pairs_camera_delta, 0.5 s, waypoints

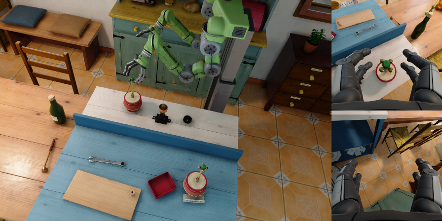R -154 -509 1888, -66 67 34, -71 -70 -1, 126, tips 18 -74 147, 18 74 147, -18 74 147, -18 -74 147. L -205 -196 1509, -56 82 14, -74 -57 36, 71, tips 18 44 147, 18 -44 147, -18 -44 147, -18 43 147. Base. Camera 1363, 9 -62 -78

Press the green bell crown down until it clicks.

R: position x=+0 y=+0 z=+0 rotation rx=+0.0 ry=+0.0 rz=+0.0 | L: position x=-11 y=-31 z=-19 grip=+1 thumb thumb_x=+0 thumb_y=+0 thumb_z=+0 index index_x=+0 index_y=+0 index_z=+0 middle middle_x=+0 middle_y=-1 middle_z=+0 ring ring_x=+0 ring_y=+0 ring_z=+0
